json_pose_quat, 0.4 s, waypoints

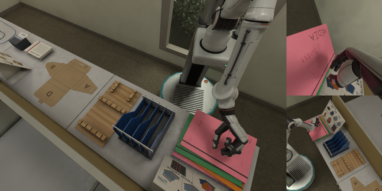R 690 82 121, 63 -26 -73, 31 95 -6, 21, tips 21 45 177, 33 88 178, 9 88 178, -14 58 92, -31 55 84. Base. Camera 897 -220 874, -47 -17 -86, -26 97 -5
{"arm": {"position": [0.690, 0.082, 0.121], "rotation": [0.358, 0.137, 0.919, -0.088], "gripper": 0.021, "thumb": [0.021, 0.045, 0.177], "index": [0.033, 0.088, 0.178], "middle": [0.009, 0.088, 0.178], "ring": [-0.014, 0.058, 0.092], "little": [-0.031, 0.055, 0.084]}, "base": [0.000, 0.000, 0.000]}

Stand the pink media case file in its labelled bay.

{"arm": {"position": [0.597, 0.116, 0.134], "rotation": [0.302, -0.021, 0.926, -0.227], "gripper": 0.022, "thumb": [0.021, 0.044, 0.177], "index": [0.034, 0.088, 0.178], "ring": [-0.014, 0.057, 0.093], "little": [-0.030, 0.056, 0.084]}}
